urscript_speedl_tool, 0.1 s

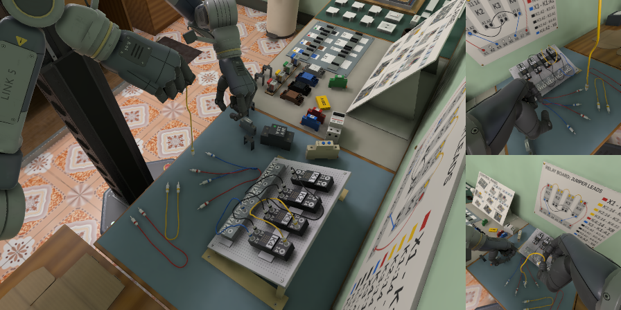R -120 374 433, 13 93 33, 94 -1 -35, 0, tips 18 39 107, 20 50 108, 6 45 63, -10 43 56, -22 42 51. L -40 571 546, -27 93 -24, -65 0 76, 9, tips 18 -30 106, 17 -64 108, 6 -43 74, -10 -41 66, -21 -39 60. Base. Camera 734, -4 80 59, 100 5 0

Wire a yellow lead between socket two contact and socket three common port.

speedl(in_tool([0.000, 0.000, 0.000, 0.00, 0.00, 0.00]), a=5) # right
rq_move(255) # right
set_thumb([0.000, 0.000, 0.000]) # right
set_index([0.000, 0.000, 0.000]) # right
set_middle([0.000, 0.000, 0.000]) # right
set_ring([0.000, 0.000, 0.000]) # right
set_little([0.000, 0.000, 0.000]) # right
speedl(in_tool([-0.032, 0.007, 0.074, 0.00, 0.00, 0.00]), a=5) # left
rq_move(230) # left
set_thumb([0.000, 0.000, 0.000]) # left
set_index([0.000, 0.000, 0.000]) # left
set_middle([0.000, 0.000, 0.000]) # left
set_ring([0.000, 0.000, 0.000]) # left
set_little([0.000, 0.000, 0.000]) # left
set_base([0.000, 0.000, 0.00])
